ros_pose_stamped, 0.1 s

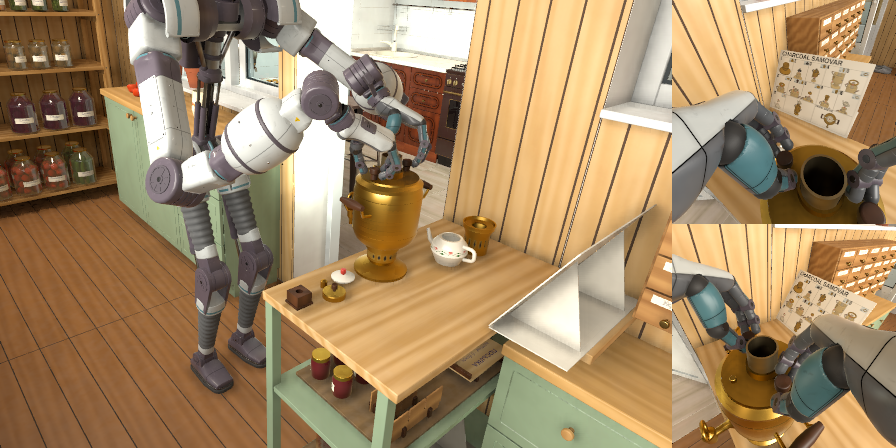R 667 -21 307, -23 37 -90, 85 52 0, 28, tips 22 34 153, 33 82 155, 8 82 154. L 677 102 308, 31 -31 -90, -71 -70 0, 28, tips 22 -34 153, 34 -82 155, 8 -82 155. Base. Camera 1365 -955 708, -59 68 -43, 74 67 5
right_pose: {position: {x: 0.6666, y: -0.0209, z: 0.3067}, orientation: {x: -0.478, y: -0.849, z: -0.109, w: 0.197}}
right_gripper: {position: 0.0279}
right_thumb: {thumb_x: 0.0215, thumb_y: 0.0339, thumb_z: 0.1534}
right_index: {index_x: 0.0333, index_y: 0.0823, index_z: 0.1546}
right_middle: {middle_x: 0.0085, middle_y: 0.0821, middle_z: 0.1543}
left_pose: {position: {x: 0.6768, y: 0.1025, z: 0.3082}, orientation: {x: 0.899, y: -0.376, z: 0.207, w: 0.086}}
left_gripper: {position: 0.0277}
left_thumb: {thumb_x: 0.0216, thumb_y: -0.0343, thumb_z: 0.1529}
left_index: {index_x: 0.0338, index_y: -0.0824, index_z: 0.1550}
left_middle: {middle_x: 0.0085, middle_y: -0.0824, middle_z: 0.1545}
base: {forward: 0.0000, left: 0.0000, turn_left: 0.000}

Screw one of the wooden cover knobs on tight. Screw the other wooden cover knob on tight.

right_pose: {position: {x: 0.6667, y: -0.0203, z: 0.3069}, orientation: {x: -0.477, y: -0.849, z: -0.109, w: 0.197}}
right_thumb: {thumb_x: 0.0217, thumb_y: 0.0339, thumb_z: 0.1535}
right_middle: {middle_x: 0.0084, middle_y: 0.0815, middle_z: 0.1545}
left_pose: {position: {x: 0.6768, y: 0.1028, z: 0.3079}, orientation: {x: 0.899, y: -0.376, z: 0.207, w: 0.086}}
left_gripper: {position: 0.0279}
left_thumb: {thumb_x: 0.0210, thumb_y: -0.0343, thumb_z: 0.1531}
left_index: {index_x: 0.0337, index_y: -0.0823, index_z: 0.1550}
left_middle: {middle_x: 0.0083, middle_y: -0.0819, middle_z: 0.1544}
base: {forward: 0.0001, left: 0.0000, turn_left: 0.000}
